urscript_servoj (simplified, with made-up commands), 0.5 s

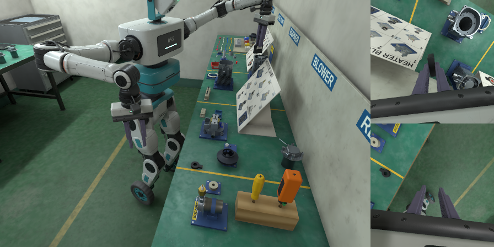R joints 20 102 -21 109 -79 86 58, 342 -492 190, 0 0 -100, -69 -72 0, 36. L joints 130 63 -113 73 -77 107 -117, 460 488 334, 0 0 -100, -81 58 0, 17. Torso joints 381. Base. Camera 813 -912 713, -43 69 -58, 84 54 0
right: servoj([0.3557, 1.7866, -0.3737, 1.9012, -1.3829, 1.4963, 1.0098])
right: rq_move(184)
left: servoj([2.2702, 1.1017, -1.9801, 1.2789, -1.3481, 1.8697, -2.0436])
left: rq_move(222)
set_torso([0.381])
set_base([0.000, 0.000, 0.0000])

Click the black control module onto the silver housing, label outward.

right: servoj([0.3550, 1.7855, -0.3764, 1.9009, -1.3845, 1.4931, 1.0094])
left: servoj([2.2669, 0.9951, -1.9081, 1.5809, -1.2008, 1.8275, -2.1558])
left: rq_move(254)
set_torso([0.382])
set_base([0.000, 0.000, 0.0001])
